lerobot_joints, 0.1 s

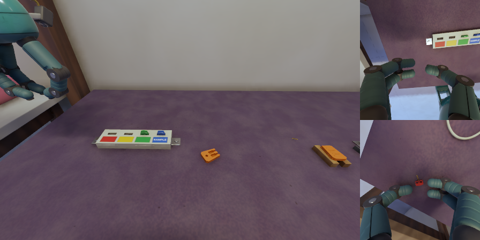R joints 29 96 -59 65 -62 57 111, 294 -707 2, 0 1 -100, 77 64 1, 27, tips 0 -23 129, 12 22 131, -12 21 130. L joints 86 74 -77 116 -87 80 -40, 415 240 131, -1 0 -100, -18 -98 0, 18, tips 0 18 130, 12 -17 131, -12 -17 130. Torso joints 474. Base. Head 0 36. Camera 195 0 242, 81 0 -59, 0 -100 0
{"right_j1.pos": 29.3, "right_j2.pos": 96.3, "right_j3.pos": -59.1, "right_j4.pos": 64.6, "right_j5.pos": -62.2, "right_j6.pos": 57.1, "right_j7.pos": 110.5, "right_grip.pos": 21, "right_thumb_x.pos": 0.0, "right_thumb_y.pos": -22.7, "right_thumb_z.pos": 129.4, "right_index_x.pos": 11.5, "right_index_y.pos": 21.5, "right_index_z.pos": 130.6, "right_middle_x.pos": -11.5, "right_middle_y.pos": 21.1, "right_middle_z.pos": 130.3, "left_j1.pos": 86.3, "left_j2.pos": 73.7, "left_j3.pos": -76.6, "left_j4.pos": 115.5, "left_j5.pos": -87.2, "left_j6.pos": 80.3, "left_j7.pos": -39.7, "left_grip.pos": 14, "left_thumb_x.pos": 0.0, "left_thumb_y.pos": 18.5, "left_thumb_z.pos": 129.6, "left_index_x.pos": 11.5, "left_index_y.pos": -16.8, "left_index_z.pos": 130.7, "left_middle_x.pos": -11.5, "left_middle_y.pos": -16.5, "left_middle_z.pos": 130.4, "t1.pos": 474.2, "forward.pos": 0.0, "left.pos": 0.0, "turn_left.pos": 0.0, "pan.pos": 0.0, "tilt.pos": 36.0}

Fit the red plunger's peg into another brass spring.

{"right_j1.pos": 29.3, "right_j2.pos": 97.1, "right_j3.pos": -59.0, "right_j4.pos": 65.3, "right_j5.pos": -61.9, "right_j6.pos": 57.5, "right_j7.pos": 110.6, "right_grip.pos": 21, "right_thumb_x.pos": 0.0, "right_thumb_y.pos": -22.6, "right_thumb_z.pos": 129.4, "right_index_x.pos": 11.5, "right_index_y.pos": 21.6, "right_index_z.pos": 130.5, "right_middle_x.pos": -11.5, "right_middle_y.pos": 21.2, "right_middle_z.pos": 130.3, "left_j1.pos": 86.3, "left_j2.pos": 73.7, "left_j3.pos": -76.6, "left_j4.pos": 115.5, "left_j5.pos": -87.2, "left_j6.pos": 80.3, "left_j7.pos": -39.7, "left_grip.pos": 15, "left_thumb_x.pos": 0.0, "left_thumb_y.pos": 19.1, "left_thumb_z.pos": 129.5, "left_index_x.pos": 11.5, "left_index_y.pos": -16.9, "left_index_z.pos": 130.6, "left_middle_x.pos": -11.5, "left_middle_y.pos": -16.1, "left_middle_z.pos": 130.3, "t1.pos": 474.3, "forward.pos": -0.1, "left.pos": 0.1, "turn_left.pos": 0.0, "pan.pos": 0.0, "tilt.pos": 35.9}
